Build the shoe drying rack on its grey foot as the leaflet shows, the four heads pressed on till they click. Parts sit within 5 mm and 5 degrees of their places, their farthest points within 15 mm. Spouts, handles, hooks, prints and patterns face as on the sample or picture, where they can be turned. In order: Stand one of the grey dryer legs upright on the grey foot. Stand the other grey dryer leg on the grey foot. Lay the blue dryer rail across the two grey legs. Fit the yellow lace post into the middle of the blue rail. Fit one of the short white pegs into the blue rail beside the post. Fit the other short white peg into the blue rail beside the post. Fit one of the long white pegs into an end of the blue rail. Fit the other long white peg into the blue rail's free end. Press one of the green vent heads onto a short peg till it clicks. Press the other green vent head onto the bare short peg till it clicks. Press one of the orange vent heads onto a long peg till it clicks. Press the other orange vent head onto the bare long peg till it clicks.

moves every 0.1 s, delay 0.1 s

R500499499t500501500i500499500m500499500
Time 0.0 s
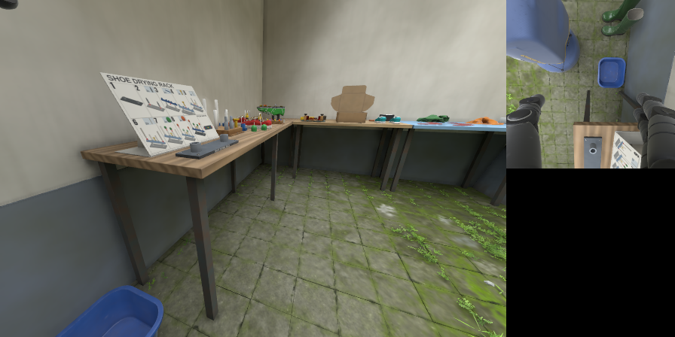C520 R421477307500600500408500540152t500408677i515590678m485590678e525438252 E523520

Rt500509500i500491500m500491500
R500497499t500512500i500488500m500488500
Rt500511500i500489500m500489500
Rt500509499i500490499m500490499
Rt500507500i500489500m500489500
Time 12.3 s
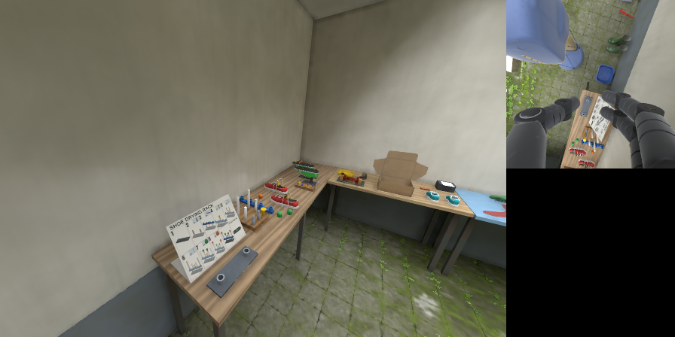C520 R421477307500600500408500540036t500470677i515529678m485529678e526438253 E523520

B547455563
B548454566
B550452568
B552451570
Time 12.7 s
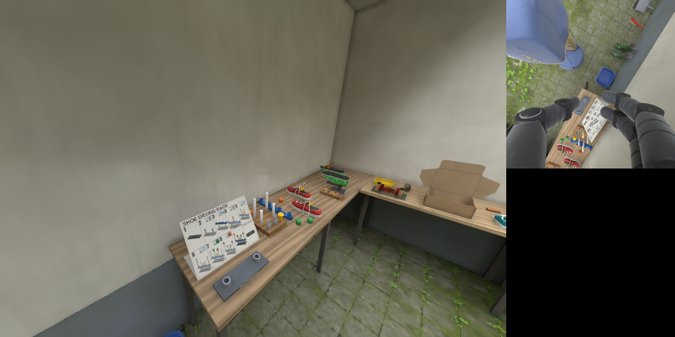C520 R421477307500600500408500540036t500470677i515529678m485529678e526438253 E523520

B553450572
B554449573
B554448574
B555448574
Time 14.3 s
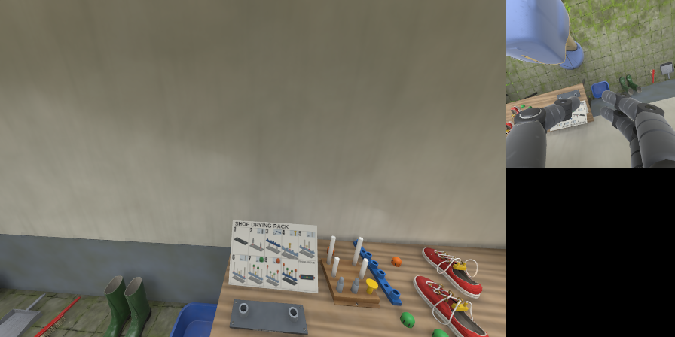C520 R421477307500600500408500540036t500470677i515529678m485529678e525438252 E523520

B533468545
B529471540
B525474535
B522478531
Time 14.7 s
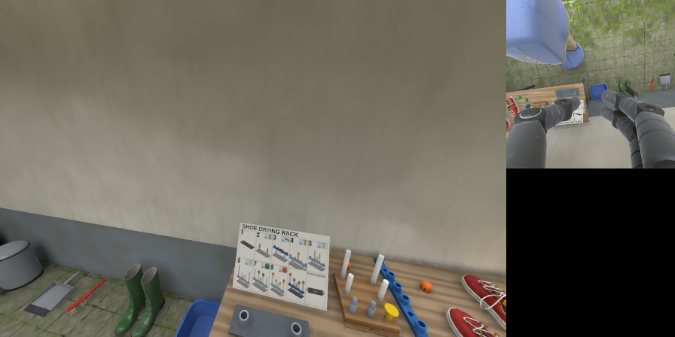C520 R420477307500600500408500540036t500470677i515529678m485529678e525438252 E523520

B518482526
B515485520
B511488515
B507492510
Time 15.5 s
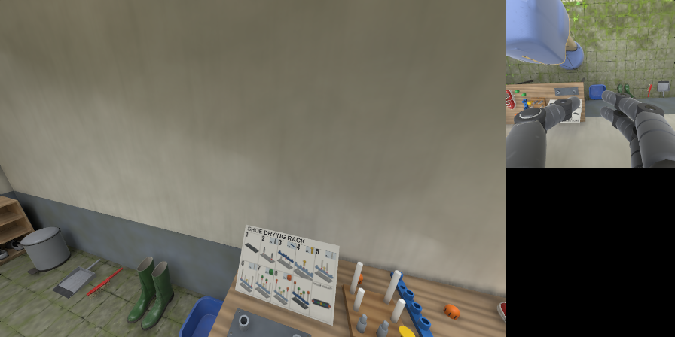C520 R420477306500600500408500540036t500470677i515529678m485529678e525438252 E523520

E474522
E442548
E412573
E395586
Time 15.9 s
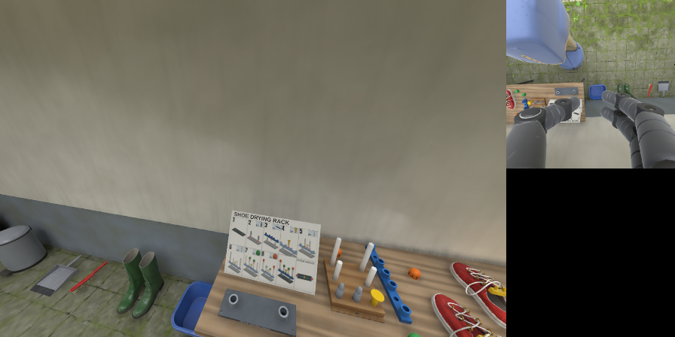C530 R406473290500600500402500522036t500470677i515529678m485529678e520434257 E512529

E399583
E423564
hold
hold
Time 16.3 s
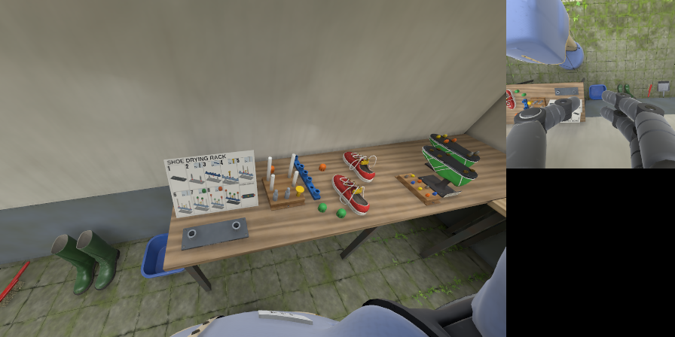C547 R389465254500600500401500486036t500470677i515529678m485529678e507426264 E492546

hold
hold
hold
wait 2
R503503505499504499500
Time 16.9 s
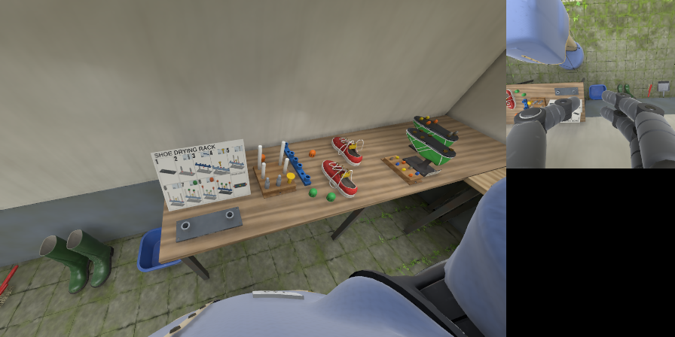C548 R388465252500600500401500483036t500470677i515529678m485529678e506426264 E490547

R507508512497509498500
R511514520494515496500
R514520526493520495500
R517528531492525494500
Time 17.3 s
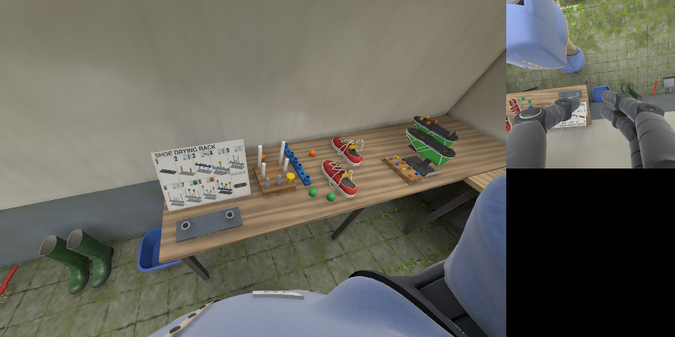C548 R392470259504600494400504500036t500470677i515529678m485529678e510426272 E490547

R521533533492530494500
R522536533494532493500
R523536532495533493500
R523537530497533494500
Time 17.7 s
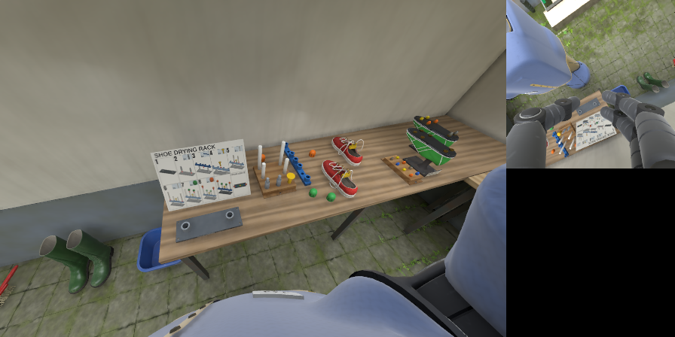C548 R400485273508598480411516542036t500470677i515529678m485529678e520424278 E490547

R523537529498533494500
R523537527499533494500
R525538529500533494500
R526538529502533494500e520492483
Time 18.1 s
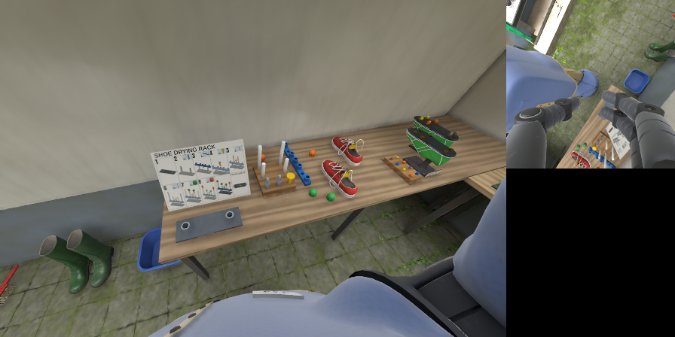C548 R410501286505596472443526578036t500470677i515529678m485529678e530421276 E490547

R527538528503533494500e521493485
R529537528504533494500e523494492
R530536528504533494500e525496501
R531536528505533494500e528500511
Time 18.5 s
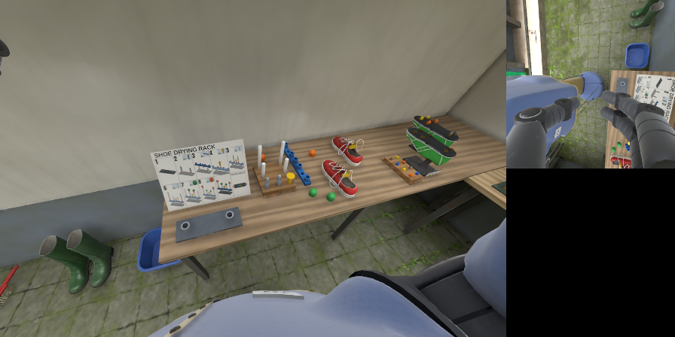C548 R423518299501596473491527596036t500470677i515529678m485529678e540419275 E490547

R532536529505533494500e529504521
R532535528505532495500e529506528
R532534527506532495500e528510534
R533533526506532494500e529516543
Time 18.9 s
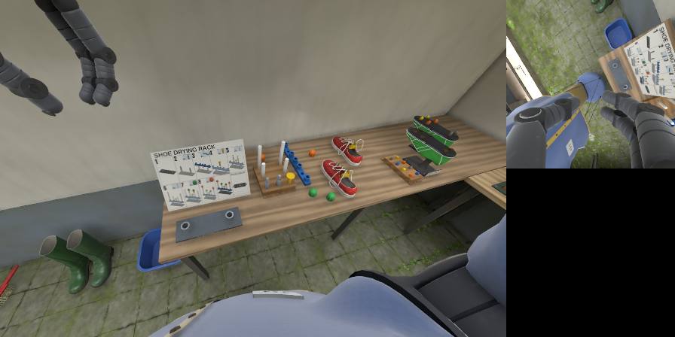C548 R437534312496598479539521590036t500470677i515529678m485529678e554423288 E490547

R533533527505533494500e530523552
R533533527505533495500e527523547
R533534527505532495500
R533533526505532495500
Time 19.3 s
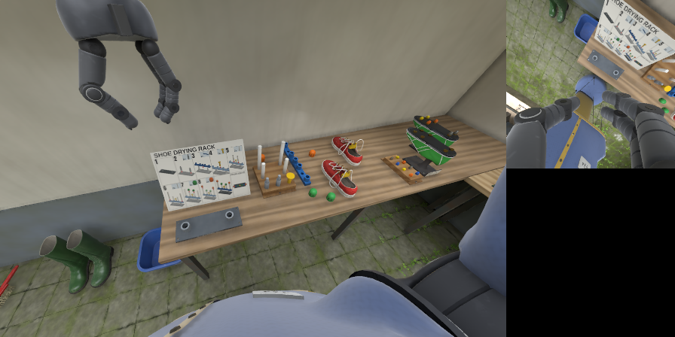C548 R452549324495599487578512561036t500470677i515529678m485529678e566431306 E490547

R533533525505533495500
R533534525504534496500
R532535526503534497500e515513519
R532536526503534497500
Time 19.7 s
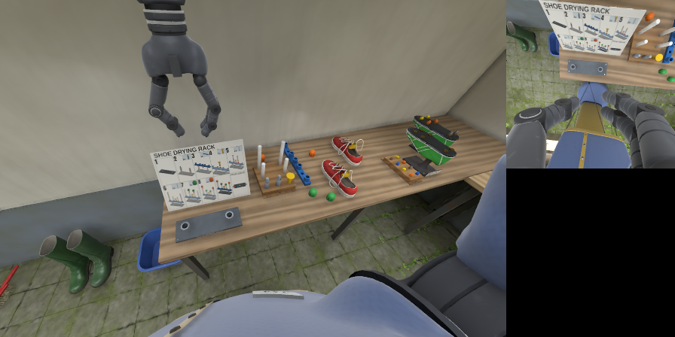C548 R467565336497600494599504516036t500470677i515529678m485529678e574437315 E490547

R531537525503534497500
R530538524503533497500
R528537523503533498500e511519522
R527539522502534498500e510520523
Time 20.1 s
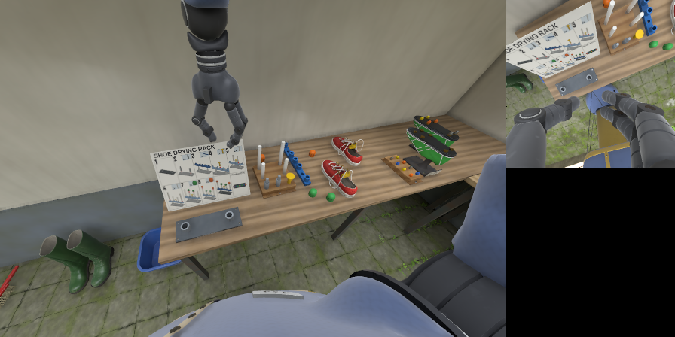C548 R481582347499600498594501466036t500470677i515529678m485529678e580445324 E490547

R526540522502534499500e510524525
R525541522502534499500e511527527
R525542521501533499500e511528527
R524542520501533499500
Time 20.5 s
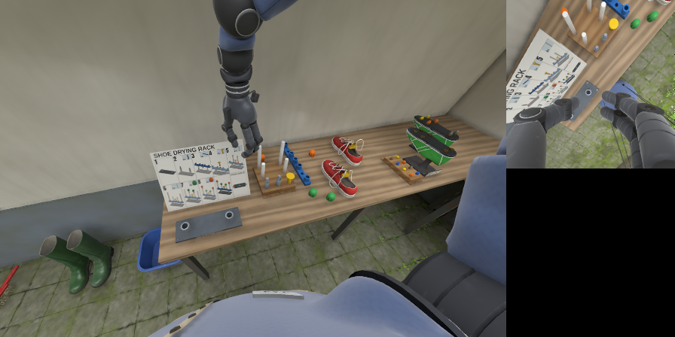C548 R493599357500600500566500425036t500470677i515529678m485529678e585456335 E490547

R523543519501534499500
R523543519501534500500e513534526
R523544519500534500500e514535525
R523543519500534500500e514536524
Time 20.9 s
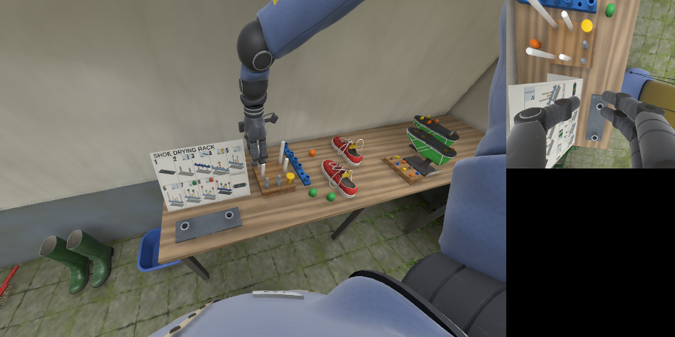C548 R503619366501600500521500402036t500470677i515529678m485529678e590470346 E490547

R522542519500533500500e517539523
R520537519501530500500e525547522
R517532517501527500500e533555521
R515525514501522500500e532552517
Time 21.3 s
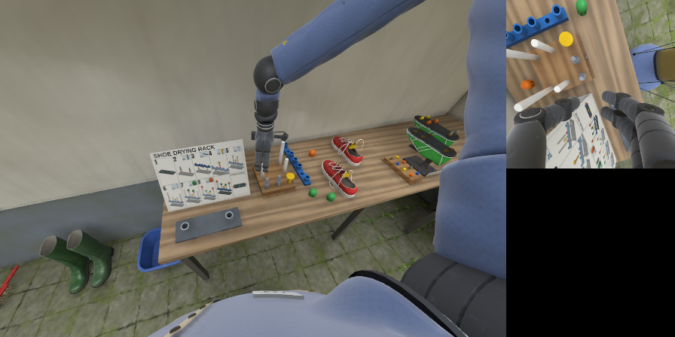C548 R513636375500600499474499403036t500470677i515529678m485529678e600489355 E490547

R512518511501517500500e526543512
R506511507501511500500e520530507
R503506504501507500500e513521504
Re507512502
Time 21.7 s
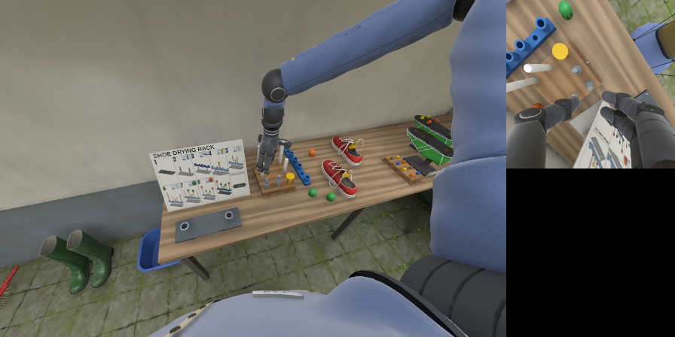C548 R517644379500600499453499412036t500470677i515529678m485529678e608502358 E490547

hold
hold
hold
hold
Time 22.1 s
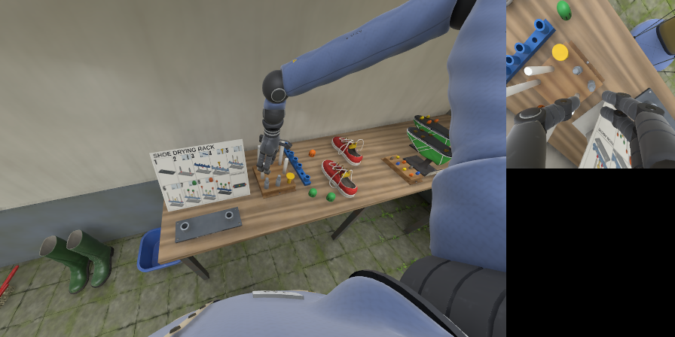C548 R517644380500600500451500413036t500470677i515529678m485529678e609503359 E490547

hold
R498498499
hold
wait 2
R499509499e505518505
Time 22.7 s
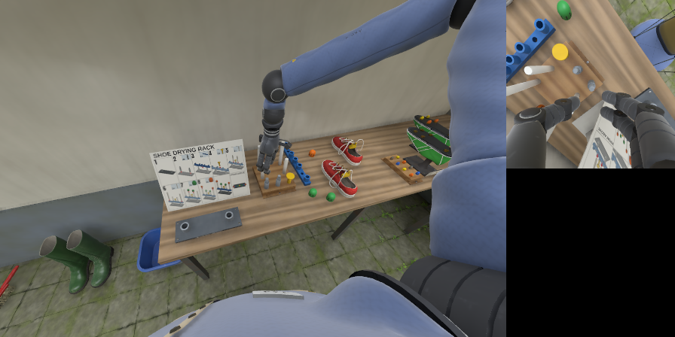C548 R517644380500600500451500413036t500470677i515529678m485529678e608503359 E490547

R500520499e509532509
R502532499e505536511
R501537499e500531511
R500538498e497528510
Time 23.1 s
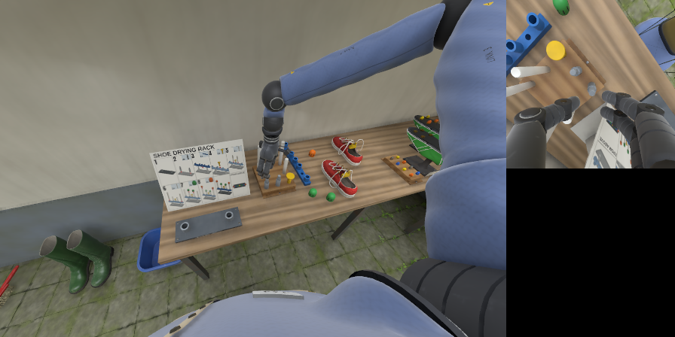C548 R518657380500600499451499413036t500470677i515529678m485529678e609516363 E490547

R500535498e497529509
R500532498e506537507
R500529499t500504500i500496500m500496500e506540506
R500523499t500505500i500495500m500495500
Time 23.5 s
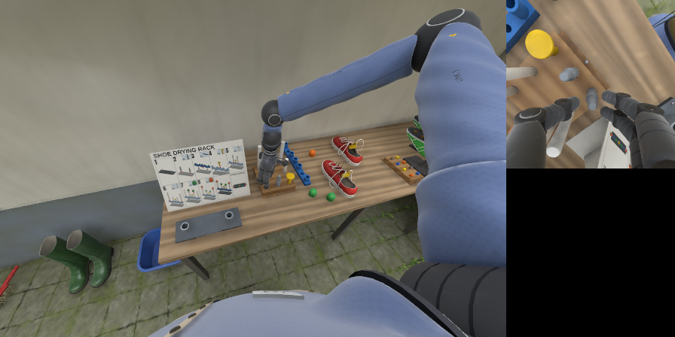C548 R518672380500600499451500413035t500471677i515528678m485528678e609530367 E490547

R499514499t500505500i500495500m500495500
R499506499t500505500i500495500m500495500
Rt500505500i500495500m500495500
Rt500505500i500495500m500495500
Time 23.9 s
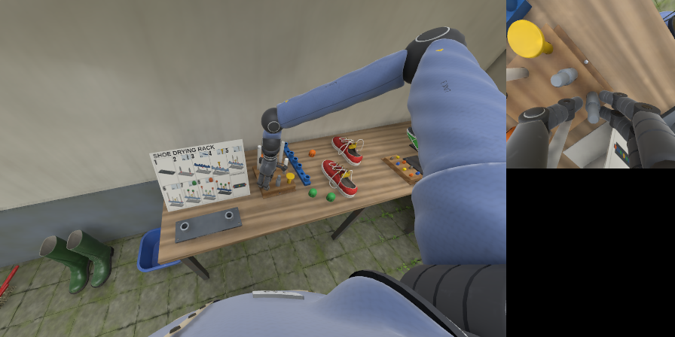C548 R518676379500600500451500413022t500477677i515522678m485522678e609533367 E490547

Rt500505500i500495500m500495500
Rt500505500i500495500m500495500
Rt500499500i500495500m500499500
Rt500508497i500494498m500493498
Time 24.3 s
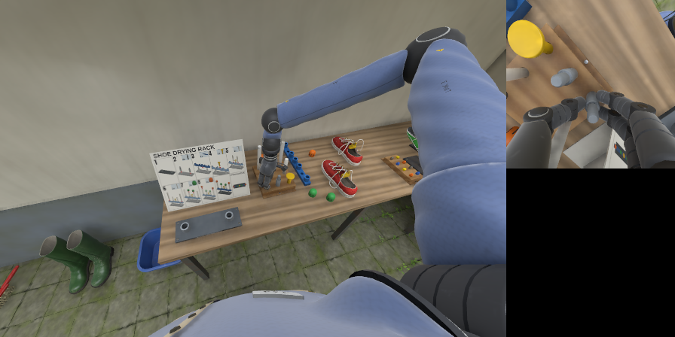C548 R518676380500600500451500413016t500480677i515518679m485519679e609533367 E490547

Rt500524488i500482492m500481492
Rt500533483i500477489m500475489
Rm500475489
R499497499m500474489
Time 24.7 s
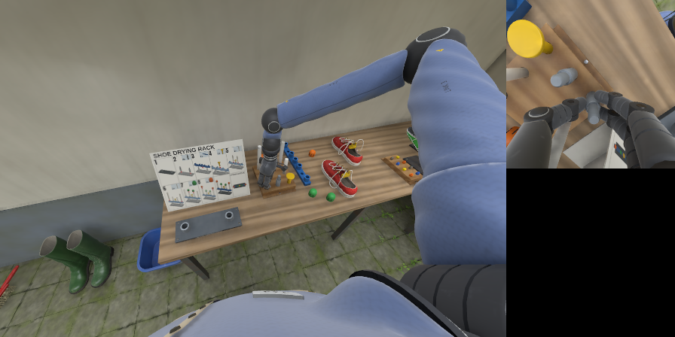C548 R518676380500600500451500413011t500483676i515515677m485518678e609533367 E490547

R499488499t500529485i500478490m500474488
R499477498
R496466497e502481495
R491461494e500476495
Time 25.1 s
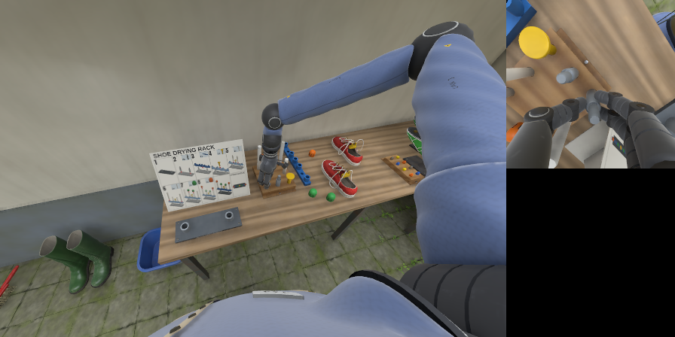C548 R517668379500600500451500413011t500483676i515515677m485518678e610528365 E490547

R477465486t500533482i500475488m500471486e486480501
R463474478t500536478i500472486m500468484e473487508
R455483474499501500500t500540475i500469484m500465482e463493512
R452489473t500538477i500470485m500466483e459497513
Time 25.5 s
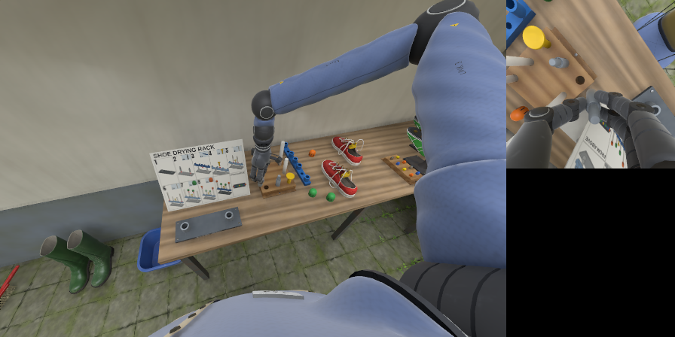C548 R504656372500600500451500413010t500484675i515515677m485518678e600521368 E490547

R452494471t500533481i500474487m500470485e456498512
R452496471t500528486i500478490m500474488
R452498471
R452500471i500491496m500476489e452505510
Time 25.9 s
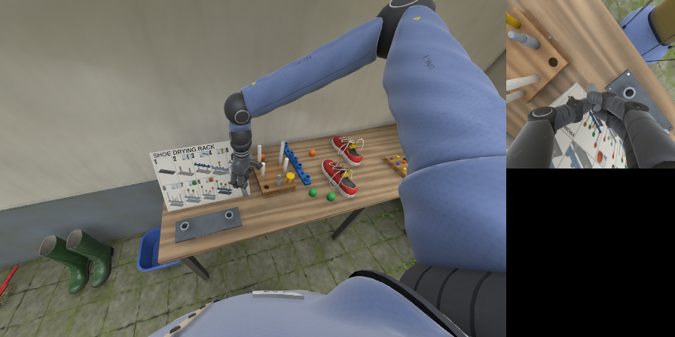C548 R484654360500600500451500413000t500497670i515502672m485506673e579520373 E490547

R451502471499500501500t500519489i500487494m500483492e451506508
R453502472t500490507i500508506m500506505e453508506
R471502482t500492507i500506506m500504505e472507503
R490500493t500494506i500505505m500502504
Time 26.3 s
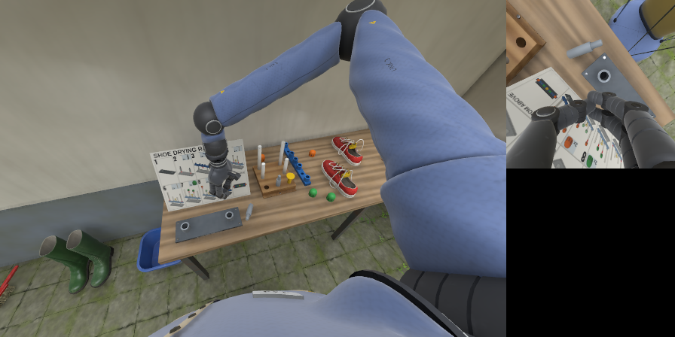C548 R467656350500600499451499413000t500494674i515506676m485509677e560522376 E490547

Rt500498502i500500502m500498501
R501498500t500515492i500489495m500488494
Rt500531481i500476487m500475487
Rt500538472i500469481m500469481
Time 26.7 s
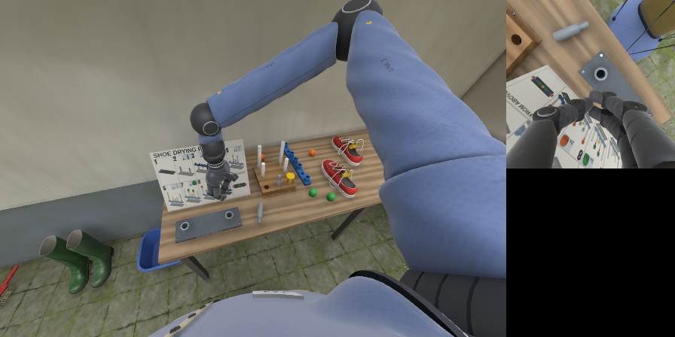C548 R466656350499600499450498413000t500496674i515505676m485505676e560522376 E490547

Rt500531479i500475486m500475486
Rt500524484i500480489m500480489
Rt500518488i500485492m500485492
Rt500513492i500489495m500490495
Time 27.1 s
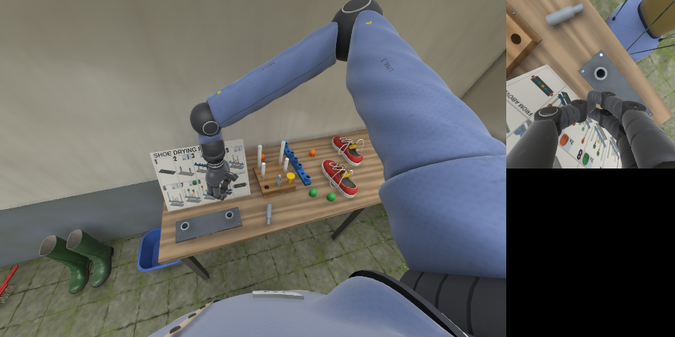C548 R467656350499600499451498413000t500497673i515504676m485504676e560522376 E490547

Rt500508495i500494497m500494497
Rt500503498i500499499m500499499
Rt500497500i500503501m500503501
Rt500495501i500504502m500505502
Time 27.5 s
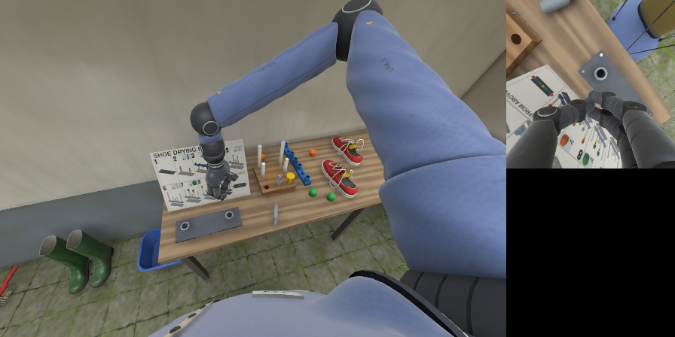C548 R467656350499600499451498413000t500495674i515505676m485506676e560522376 E490547

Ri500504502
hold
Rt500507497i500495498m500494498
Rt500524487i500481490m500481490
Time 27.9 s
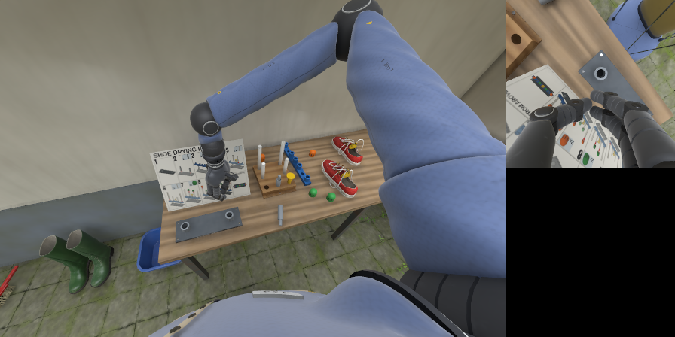C548 R467656350499600499451498413000t500492674i515508678m485509678e560522376 E490547

Rt500536476i500470482m500470482
Rt500531478i500473484m500473484
Rt500524483i500478488m500479488
Rt500518488i500483491m500483491
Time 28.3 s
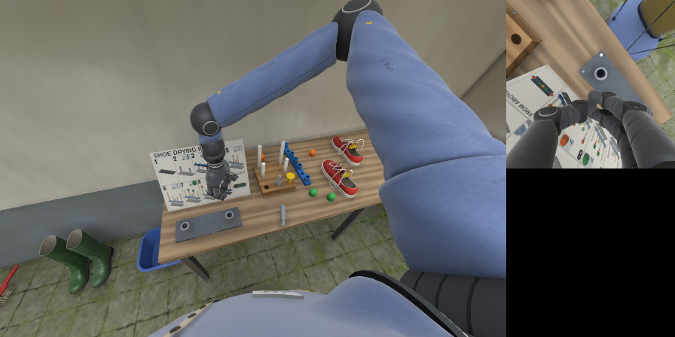C548 R467656350499600499451498413000t500499671i515505676m485505676e560522376 E490547

Rt500512492i500488494m500488494
Rt500507495i500492496m500492496
Rt500503498i500497499m500497499
Rt500498500i500501500m500501500
